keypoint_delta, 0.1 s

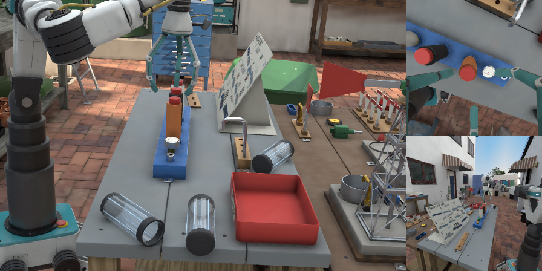R -60 368 1309, -3 100 -2, -13 -2 -99, 84, tips 0 -48 199, 42 24 199, -42 24 199. Base. Camera 574, 2 36 93, 100 -6 0

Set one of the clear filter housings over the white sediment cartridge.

R476511447494503495527494484t500500500i501500500m500500500 B500500500
